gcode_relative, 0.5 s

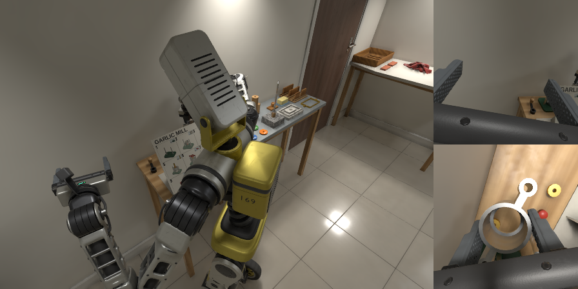R 450 -476 135, 2 -21 -98, -100 -9 0, 57. L 396 219 439, 79 -61 -7, -62 -78 -8, 110. Base. Camera -168 489 898, 33 -70 -63, -91 -41 -3

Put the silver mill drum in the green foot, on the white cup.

T1 G91 G1 X39.0 Y91.2 Z41.2 A-0.7 B-0.1 C4.7 S47.4
